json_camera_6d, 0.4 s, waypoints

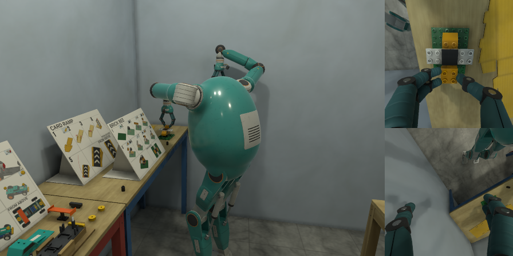R 193 -326 1984, -2 97 25, -65 17 -74, 126, tips 0 -75 146, 12 74 147, -12 74 147. L -180 -23 1974, 0 97 26, -96 -8 28, 26, tips 0 22 145, 12 -21 146, -12 -20 146. Base. Camera 568, 2 -97 -26
{"right": {"position": [0.193, -0.326, 1.984], "rotation": [0.762, 0.175, -0.624, -0.648, 0.173, -0.742], "gripper": 0.126, "thumb": [0.000, -0.075, 0.146], "index": [0.012, 0.074, 0.147], "middle": [-0.012, 0.074, 0.147]}, "left": {"position": [-0.180, -0.023, 1.974], "rotation": [-0.287, 0.244, -0.926, -0.958, -0.075, 0.277], "gripper": 0.026, "thumb": [0.000, 0.022, 0.145], "index": [0.012, -0.021, 0.146], "middle": [-0.012, -0.020, 0.146]}, "base": [0.000, 0.000, 0.000]}

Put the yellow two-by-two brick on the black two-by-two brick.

{"right": {"position": [0.193, -0.326, 1.984], "rotation": [0.762, 0.178, -0.623, -0.648, 0.186, -0.739], "gripper": 0.126, "thumb": [0.000, -0.075, 0.146], "index": [0.012, 0.074, 0.147], "middle": [-0.012, 0.074, 0.147]}, "left": {"position": [-0.180, -0.019, 1.973], "rotation": [-0.287, 0.244, -0.926, -0.958, -0.076, 0.276], "gripper": 0.012, "thumb": [0.000, 0.006, 0.139], "index": [0.012, -0.008, 0.142], "middle": [-0.012, -0.006, 0.142]}, "base": [0.000, 0.000, 0.000]}
